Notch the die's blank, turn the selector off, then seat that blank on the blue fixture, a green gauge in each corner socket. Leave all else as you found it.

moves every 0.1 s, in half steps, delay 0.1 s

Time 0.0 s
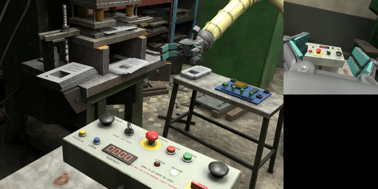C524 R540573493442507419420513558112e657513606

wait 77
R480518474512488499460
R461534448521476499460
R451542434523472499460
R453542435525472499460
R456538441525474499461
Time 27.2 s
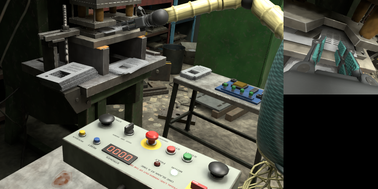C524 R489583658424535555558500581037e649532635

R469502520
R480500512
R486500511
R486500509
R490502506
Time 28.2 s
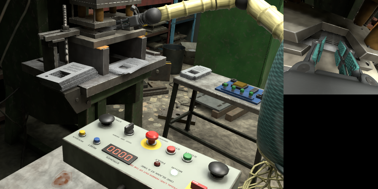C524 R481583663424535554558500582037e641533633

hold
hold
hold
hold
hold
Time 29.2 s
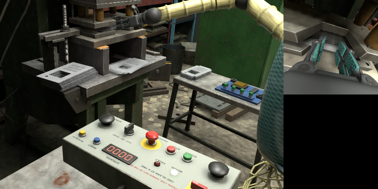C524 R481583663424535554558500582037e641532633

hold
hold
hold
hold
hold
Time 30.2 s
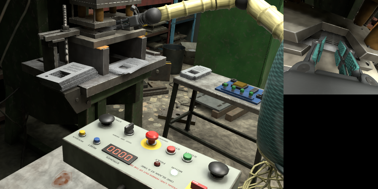C524 R481583663424535554558500582037e641532633

hold
hold
R529498479
R567494454
R587486437
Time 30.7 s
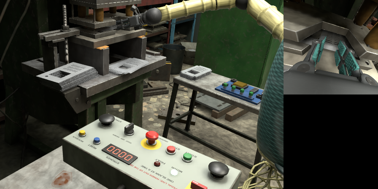C524 R483583662424535554558500582037e644532634

R582486432500498500500
R567494427500496496500
R557500421497492492500
R542502411498488487500
R527506404498484486500
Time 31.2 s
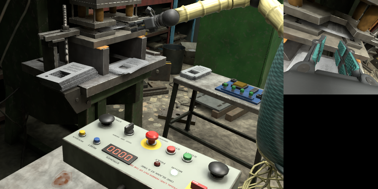C524 R503581643423537552555499583037e661528637

R514512395499482481500
R504516392498478478500
R498516386498476478500
R498516386498476478500
R498514386496476478500
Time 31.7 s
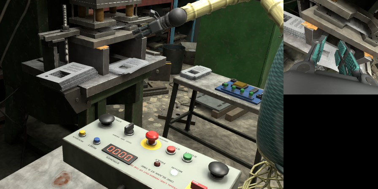C524 R507584615422550537539492592037e660519632

R497514388496476478500
R498516391498478478500
R498516391498478478500
R498514391498476478500
R498514391497476480500
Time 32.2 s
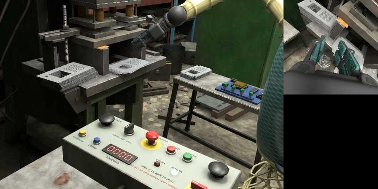C524 R506589585427566520516489598037e649507623

R498516391496476482500
R499516389498476483500
R499514389496476487500
R498514391497476489500
R498516391496474491500
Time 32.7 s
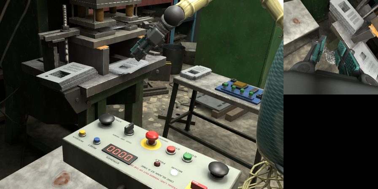C524 R505593552437578501490491599037e633500611

R497516393495474493500
R498514391496476495500
R497514393495476497500
R498514391494474499500
R497514393494474503500
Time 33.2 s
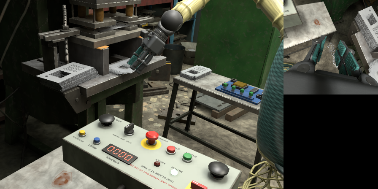C524 R504597525442580486470495595037e622501604

R498514391493474505500
R498514391493474505500
R498512391493474505500
R497514393493476505500
R498514391492476507500
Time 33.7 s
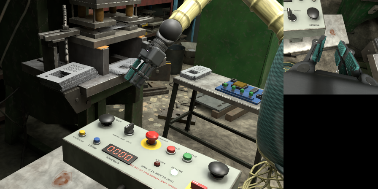C524 R504601496445577468448498585037e607505596

R497514393492474507500
R498512391490474506500
R497514393490476506500
R497514393492476507500
R497514397494476508500
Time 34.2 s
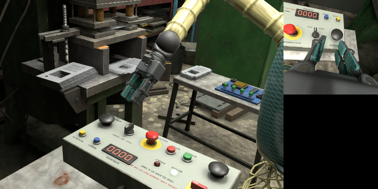C524 R503605465451572450430501571037e592513585

R497518410495478506500e451542463
R496524435494484503500e460542473
R493536461e470538480
R493540483499498502500
R497528494
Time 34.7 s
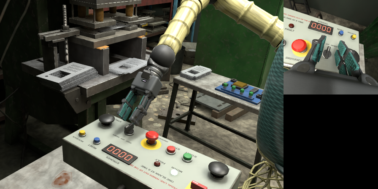C524 R502611445457567440419501559037e580523576

R498508499
hold
hold
hold
hold
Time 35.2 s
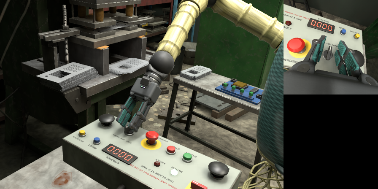C524 R501615444457567440419500558037e578525575

hold
hold
hold
hold
hold
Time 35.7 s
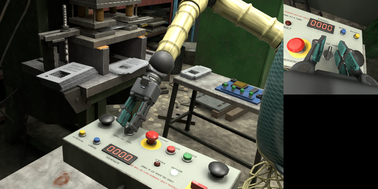C524 R501615444457567440419500558037e578525575

hold
hold
hold
R500500500500500500463
hold
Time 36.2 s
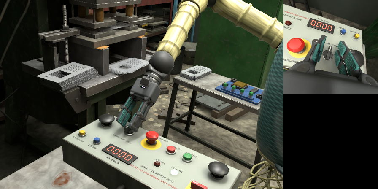C524 R501615444457567440419500558037e578525575

hold
hold
hold
hold
hold
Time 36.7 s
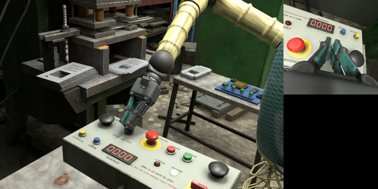C524 R501615444457567440419500558010e578525575

R500500500500492500500e499508506
R498502499500482500500e493538521
R498504499500474500500
R498504499499470502500
R501504498499466502500
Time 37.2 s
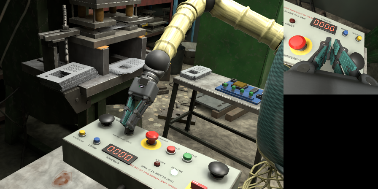C524 R501615444467568434411501546010e576540582

R501504498499464502500
R501504498497464501500
R501504498496466503500
R501504498496466503500
R501504498497464501500
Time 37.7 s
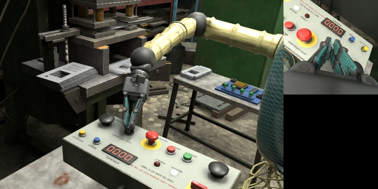C524 R502614443487568428402501518010e574563586

R501504498497464501500
R501504498497464501500
R500504500496468503500
R500502500496482503500
hold
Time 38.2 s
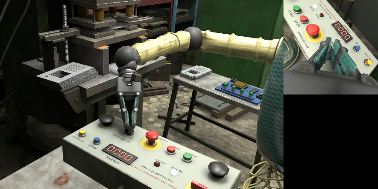C524 R502614444513567427401500483010e570579580

hold
hold
hold
hold
hold
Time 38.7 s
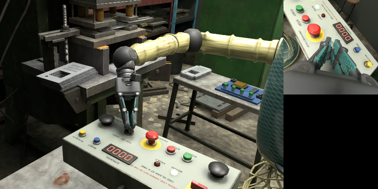C524 R502614444513567427401500483010e570579580

hold
hold
hold
hold
hold
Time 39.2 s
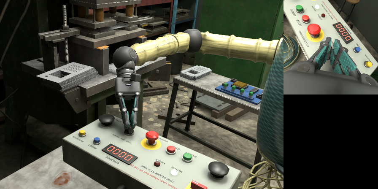C524 R502614444513567426401500483010e570579580

hold
hold
hold
hold
hold
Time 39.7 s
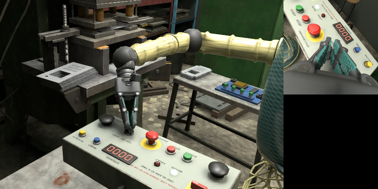C524 R502614444513567426401500483010e570579580

hold
hold
hold
hold
hold
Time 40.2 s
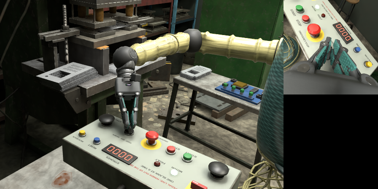C524 R502614444513567426401500483010e570579580

hold
hold
hold
hold
hold
